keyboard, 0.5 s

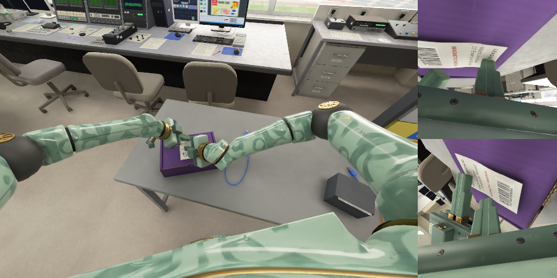R -88 514 343, -61 61 51, 14 72 -68, 0. L -97 531 408, 56 76 32, -25 -21 95, 0. Base. Head -11 53. Camera 628, 0 80 61, 100 0 0

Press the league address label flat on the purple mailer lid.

R> a1 f21 w3
